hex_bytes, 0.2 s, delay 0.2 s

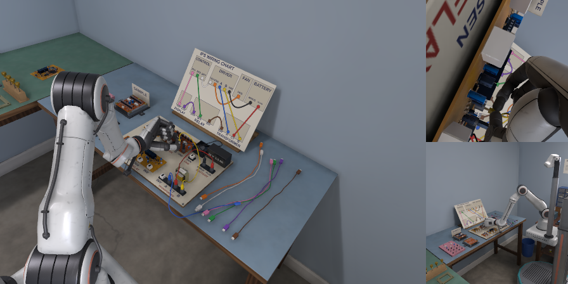R -43 838 933, 94 27 23, -24 1 97, 0, tips 25 54 155, 28 77 157, 10 64 89, -14 62 79, -31 59 72. Base. Camera 1719, 7 66 74, 99 -11 0

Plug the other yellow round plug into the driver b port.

83F7FB80A800800800FEE80F8267DF8107DF7DD800800800800800800800800800800800800
